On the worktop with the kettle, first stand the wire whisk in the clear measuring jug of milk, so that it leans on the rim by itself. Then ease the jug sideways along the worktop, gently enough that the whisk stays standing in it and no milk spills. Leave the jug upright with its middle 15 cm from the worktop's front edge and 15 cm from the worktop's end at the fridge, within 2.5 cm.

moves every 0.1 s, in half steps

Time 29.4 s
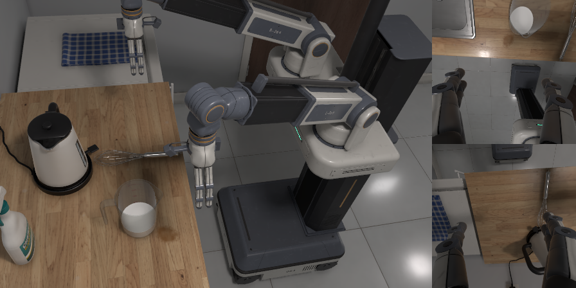C549 R456711517501600500521500402126t500425646i512574647m488574647e479657524 L510703399499600499478500598126t500575645i512426647m488426647e529653412

R502498501t500501500i500499500m500499500 L502498501
R503500499t500509500i500491500m500491500 L500502500
R507502494t500512500i500488500m500488500 L496512498501502503500
R509506491t500511500i500489500m500489500 L495522497502504510500
R510510487t500508499i500490499m500490499 L493528497505508518500
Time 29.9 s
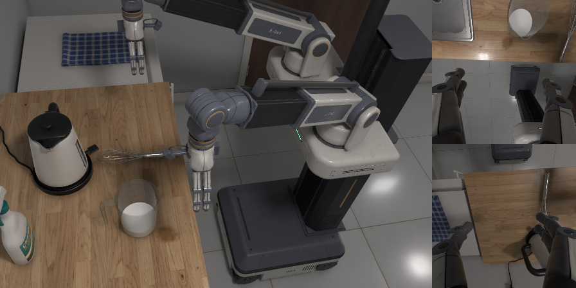C549 R457712516501600500521500402106t500438646i512561647m488561647e480658523 L509707398495600501480499598126t500575645i512426647m488426647e530656411

R511514481499500502500t500506500i500489500m500489500 L493532497506514525500
R516518474t500506500i500489500m500489500 L492532494508516530500
R519524469t500506500i500488500m500488500 L494532495509518533500
R520528465499500502500t500507500i500489500m500489500 L494530495508518535500
R523532460498500504500t500508500i500489500m500489500 L494530495508518535500
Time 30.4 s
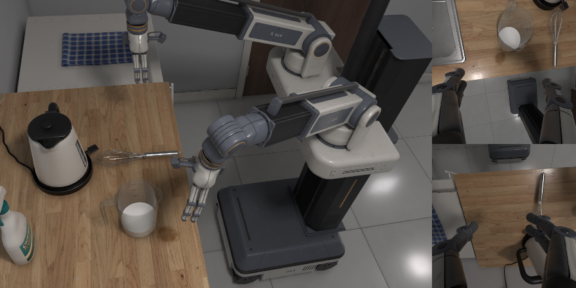C549 R461718508499600500521500402080t500447646i512544647m488544647e484663517 L506716397470595510497488599126t500575645i512426647m488426647e540666407

R525534456t500508500i500495500m500495500 L494530495510518535500
R525536454498498504500t500509500i500495500m500495500 L494530495510518535500
R525538454498498504500t500509500i500496500m500496500 L494532495510518535500
R528538453499500506500t500509500i500496500m500496500 L492532494508518535500
R526536453t500502499i500495499m500495499 L492532494508518535500
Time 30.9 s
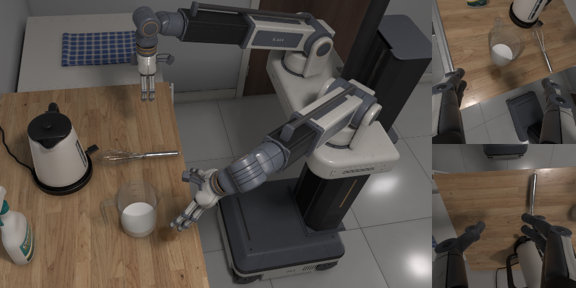C549 R467728496495600499521500402060t500460646i512537647m488537647e492672508 L502724395446580525518482597126t500575645i512426647m488426647e551680399

R525538454498500504500t500513498i500487498m500487498 L492532494510520535500
R525540456498498504500t500504500i500497500m500497500 L492532494510520535500
R525542456498498504500t500501501i500503501m500503501 L492532494510518535500
R525540456498500504500 L492532494508518535500
R524542458498500504500t500498500i500504500m500504500 L491532496508518535500
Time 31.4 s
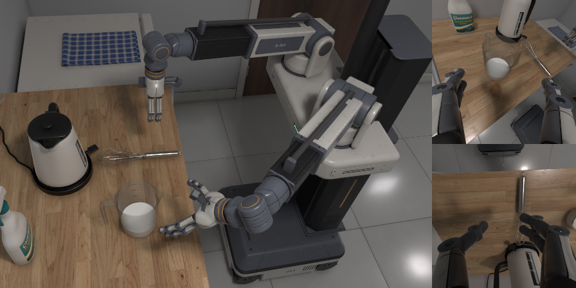C549 R473739484492600499522500402055t500463646i512535647m488535647e499681499 L499732394430558542540483590126t500575645i512426647m488426647e557697390

R523544460498500504500 L491534496508518535500
R521544464 L491534496510518535500
R519542469 L490534493510518535500
R516538474 L489532495509518533500
R512536479 L489534495509518533500
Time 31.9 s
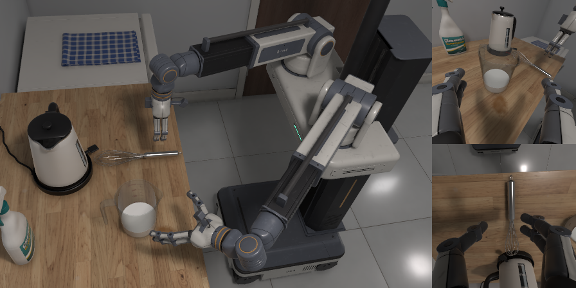C549 R478751475491600498522500402056t500463645i512536647m488536647e504691491 L496741393424532557558491581126t500575645i512426647m488426647e557717380

R509532484 L487538494508518535500
R507526490 L484546492508518535500
R504518495 L479556493508514526500
R503512499 L475562493505508513500
R503508499 L478554494
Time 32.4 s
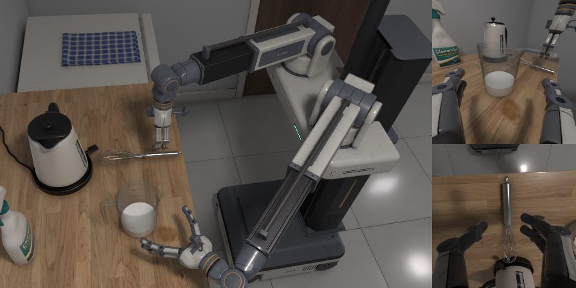C549 R479757473491600498522500402056t500463645i512536647m488536647e505697489 L491755391427511567568500573126t500575645i512426647m488426647e550740370

L486538496
R501498503499500502500 L494520499
hold
hold
hold
hold
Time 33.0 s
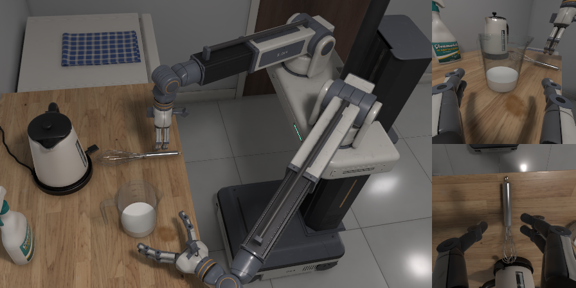C549 R479757473490600498522500402056t500463645i512536647m488536647e505697489 L489759390427512567568500573126t500575645i512426647m488426647e548745369

R504498502
hold
R505496503 L503494503
L503492503
hold
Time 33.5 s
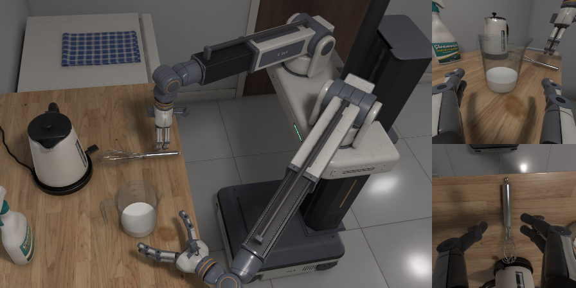C549 R479757473490600498522500402056t500463645i512536647m488536647e506697489 L490758390427512567568500574126t500575645i512426647m488426647e548744369

hold
hold
R502504501t500508500i500492500m500492500
R503514499t500504500i500497500m500497500
R504532495500498500500t500515497i500489498m500489498
R503548493t500505500i500495500m500495500
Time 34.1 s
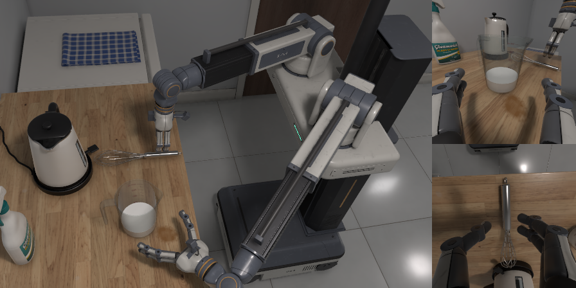C549 R479762472490600498523500403039t500473644i512529646m488529646e506700489 L490758390427512567568500574126t500575645i512426647m488426647e548744369

R503558493t500504500i500496500m500496500
R503558495t500504500i500497500m500497500
R503550499t500517495i500488497m500488497
R502538501t500502500i500498500m500498500
R502526501t500495502
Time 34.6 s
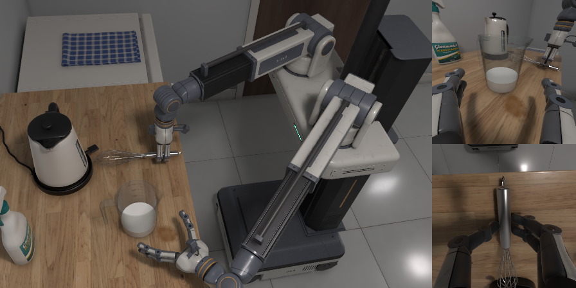C549 R480775471491600498523500403023t500482643i512521645m488521645e506711488 L490758390427512567568500574126t500575645i512426647m488426647e548744369

R502518501t500490503i500505502m500505502
R502508501
Ri500504502
Rt500496501i500505502
R500508504500498500500t500495501
Ri500507503
Rt500494501
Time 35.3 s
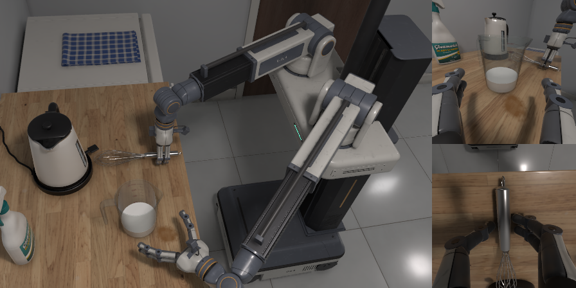C549 R480776471491600497524500403030t500476645i512522645m488525647e506713488 L490758390427512567568500574126t500575645i512426647m488426647e548744369

R501506503i500508503
R501500503t500495501
R501492503t500501501i500501502m500496500
Rt500504500i500498501m500495500
R502494501t500505500i500495500m500495500
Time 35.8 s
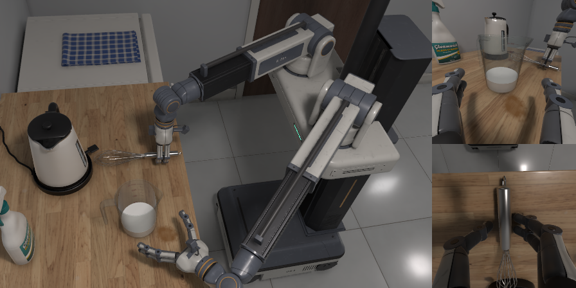C549 R480775471491600497524500403034t500473646i512524647m488523647e506712488 L490758390427512567568500574126t500575645i512426647m488426647e548744369

Rt500505500i500494500m500495500
Rt500505500i500494500m500495500
Rt500505500i500495500m500495500
Rt500505500i500494500m500495500
Rt500505500i500494500m500495500
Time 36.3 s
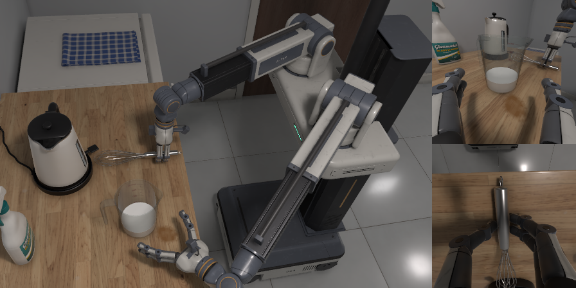C549 R480775471491600498524500403018t500481646i512516647m488516647e506712488 L490758390427512567568500574126t500575645i512426647m488426647e548744369

Rt500502499i500498499m500498499
Rt500507497i500495497m500495498
Rt500512495i500491496m500491496
Rt500514494i500490496m500490496
Rt500513495
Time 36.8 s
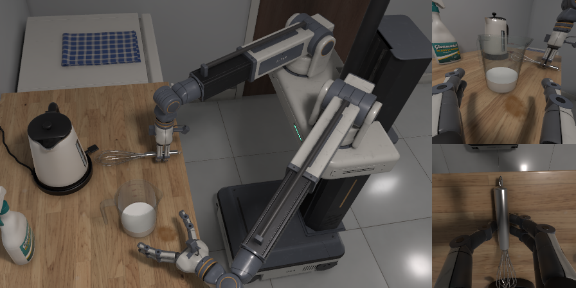C549 R480775471491600498524500403016t500482645i512515646m488515646e506712488 L490758390427512567568500574126t500575645i512426647m488426647e548744369

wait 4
R501496503
hold
hold
hold
R502488501
R504476500
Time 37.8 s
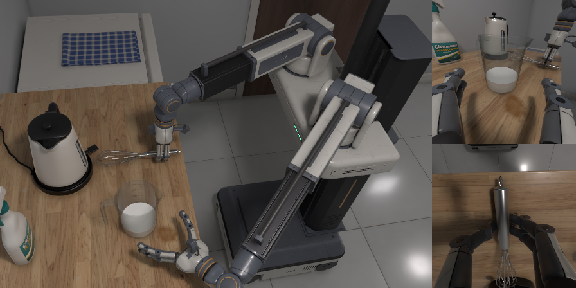C549 R480774471491600498524500403016t500482645i512515646m488515646e506711488 L490758390427512567568500574126t500575645i512426647m488426647e548744369

R510458493499504497500
R516444483495506496500
R520430467490512489500
R524422454483518484500
R521420446481522480500
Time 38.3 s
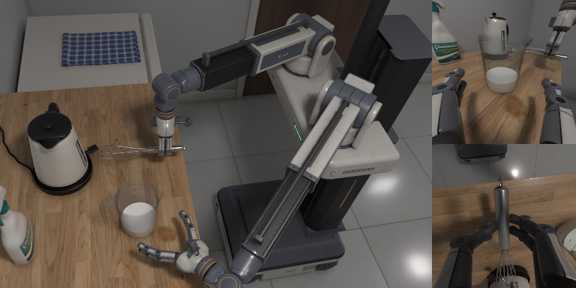C549 R484758463499599490513490401016t500482645i512515646m488515646e505700485 L490758390427512567568500574126t500575645i512426647m488426647e548744369

R520422443479524479500
R515424443480524477500
R515424443478524477500
R513426444478524477500
R510426445477524478500
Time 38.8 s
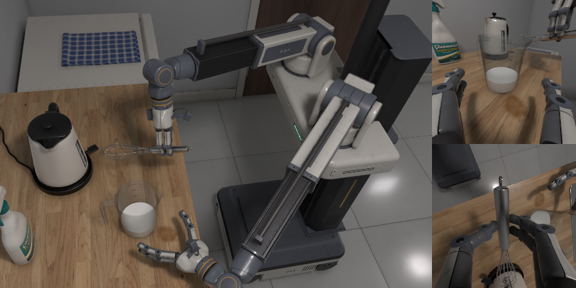C549 R488740447514595471488473405016t500482645i512515646m488515646e500686481 L490758390427512567568500574126t500575645i512426647m488426647e548744369

R507426446479524479500
R505426445480524477500
R503428446478524477500
R502428448477524478500
R501430450477524478500
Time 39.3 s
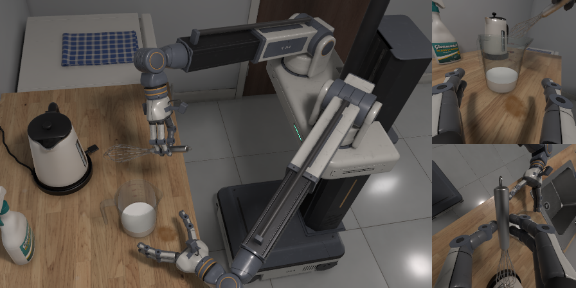C549 R489721432523584450462461416016t500482645i512515646m488515646e495675478 L490758390427512567568500574126t500575645i512426647m488426647e548744369

R500430452477524478500
R498434453477524478500
R497436454480524477500
R495440454480524477500
R494444455477524478500
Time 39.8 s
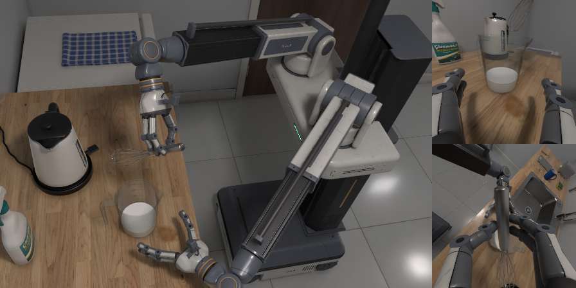C549 R487706419525568431437457435016t500482645i512515646m488515646e492669476 L490758390427512567568500574126t500575645i512426647m488426647e548744369

R495448458477524478500
R494450460479524479500
R494454460479524479500
R495460463477524478500
R494468464477524478500
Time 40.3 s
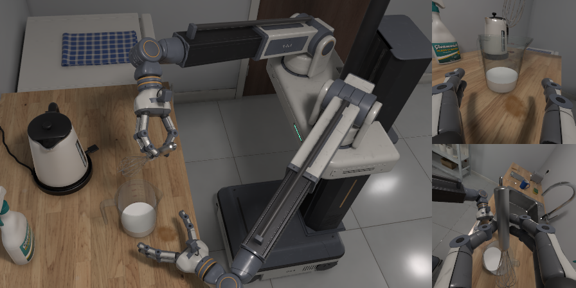C549 R485694408520549415418461458016t500482645i512515646m488515646e492669475 L490758390427512567568500574126t500575645i512426647m488426647e548744369

R495472467479524479500
R502480463482520481500
R509488460487516485500
R514496465491510491500
R513500477
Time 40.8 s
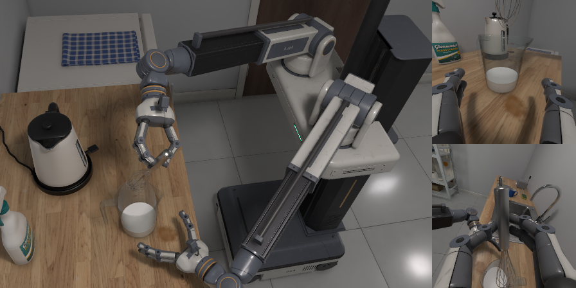C549 R486691398513537408409469475016t500482645i512515646m488515646e497673471 L490758390427512567568500574126t500575645i512426647m488426647e548744369

R509500491
hold
hold
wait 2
R501506503
R500518504
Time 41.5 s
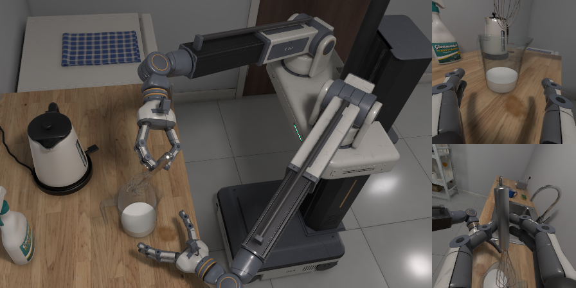C549 R486692397513536408409468475016t500482645i512515646m488515646e498674469 L490758390427512567568500574126t500575645i512426647m488426647e548744369

R499542506
R498562508499500502500
R497582507
R495592506501500503500
R495590506
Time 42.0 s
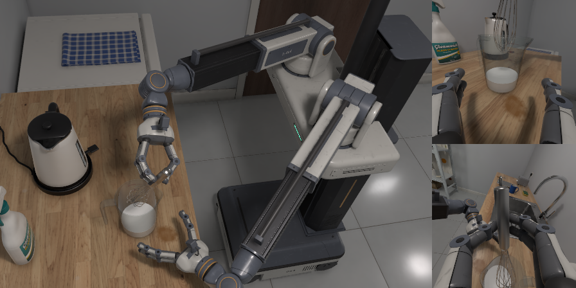C549 R485710398513536408409467475016t500482645i512515646m488515646e497689470 L490758390427512567568500574126t500575645i512426647m488426647e548744369

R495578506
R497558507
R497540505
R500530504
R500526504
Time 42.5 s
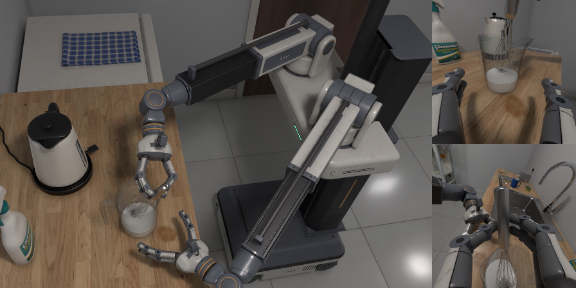C549 R484725399512537408409467475016t500482645i512515646m488515646e496702471 L490758390427512567568500574126t500575645i512426647m488426647e548744369

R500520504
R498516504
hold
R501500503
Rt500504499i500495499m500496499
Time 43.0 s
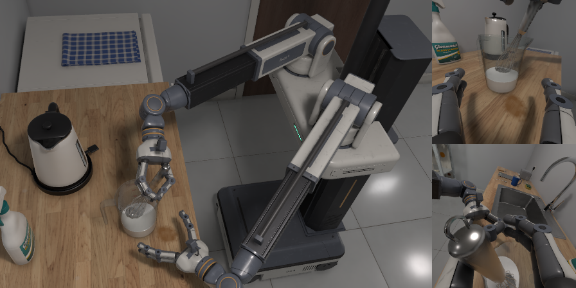C549 R484729399512537408409467475000t500493641i512507644m488507643e496705471 L490758390427512567568500574126t500575645i512426647m488426647e548744369

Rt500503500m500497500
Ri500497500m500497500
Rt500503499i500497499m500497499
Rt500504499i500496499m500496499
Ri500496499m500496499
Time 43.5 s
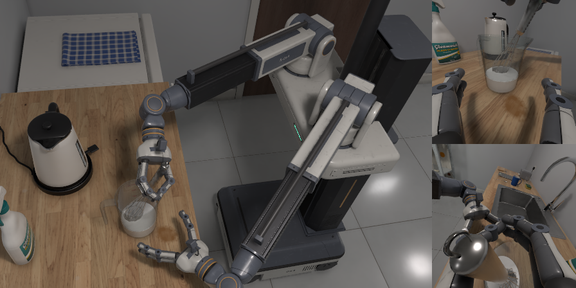C549 R484729399512537408409467475000t500495641i512504644m488504643e496705471 L490758390427512567568500574126t500575645i512426647m488426647e548744369

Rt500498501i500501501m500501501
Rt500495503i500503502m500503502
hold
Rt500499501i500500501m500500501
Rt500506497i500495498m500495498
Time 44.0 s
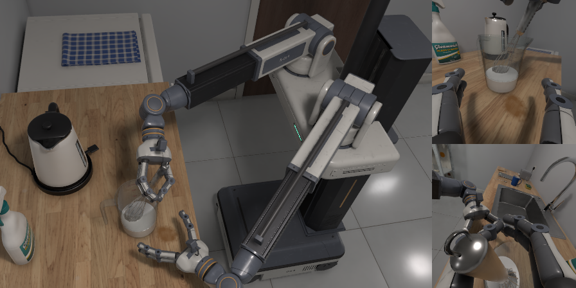C549 R484729399512537408409467475000t500491644i512506646m488506646e496705471 L490758390427512567568500574126t500575645i512426647m488426647e548744369

Rt500510496i500492497m500492497
Rt500509496i500493497
Rt500504499i500496499m500496499
Rt500498501i500501501m500501501
Rt500497502i500502501m500502501
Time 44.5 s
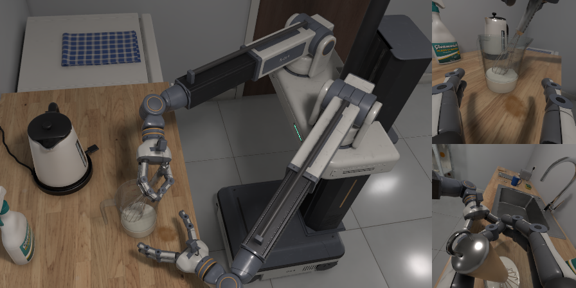C549 R484729399512537408409467475000t500495643i512503645m488503645e496705471 L490758390427512567568500574126t500575645i512426647m488426647e548744369

R503498503t500490502i500509502m500509502
R505498504t500476503i500523503m500523503
R507498508t500466501i500531501m500531501
R510498511t500471500i500529500m500529500
R512498512t500483499i500521499m500521499
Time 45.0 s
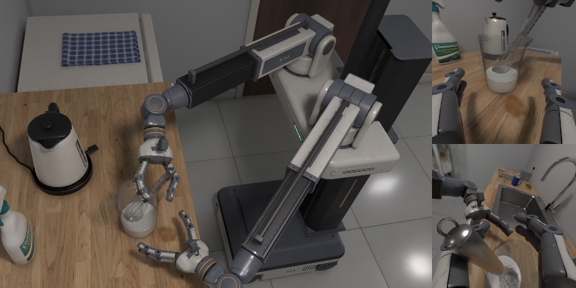C549 R485729399512537408409467475043t500467646i512527648m488527648e497705472 L490758390427512567568500574126t500575645i512426647m488426647e548744369

R514498513
R516498514
R517500515
R517500516
R515500516
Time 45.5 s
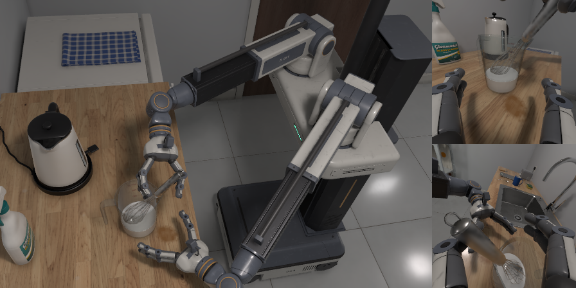C549 R489730403512537408409467475070t500456646i512543647m488543647e501706475 L490758390427512567568500574126t500575645i512426647m488426647e548744369

R515498516
R516498514
R514498513
R513500510
R511500509
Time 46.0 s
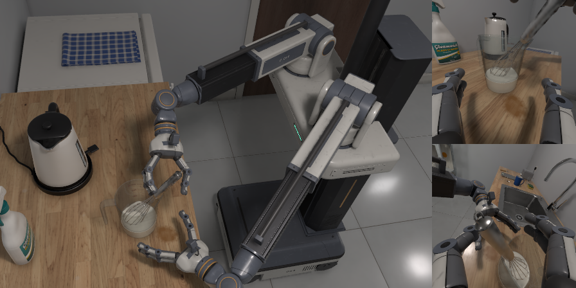C549 R492730406512537408409467475070t500456646i512543647m488543647e504706478 L490758390427512567568500574126t500575645i512426647m488426647e548744369

R509498509
hold
hold
hold
R501494512t500492500i500508500m500508500
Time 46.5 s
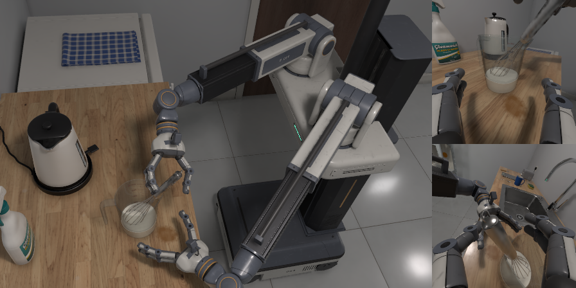C549 R493730406512537408409467475070t500456646i512543647m488543647e505706479 L490758390427512567568500574126t500575645i512426647m488426647e548744369

R500488524t500490500i500510500m500510500 Lt500496500i500504500m500504500
R499478546 L492498507t500497501i500503501m500503501
R497470565 L482500516t500497500i500503500m500503500
R498460585 L465504528t500498501
R500452599 L452508537t500494501i500504501m500504501
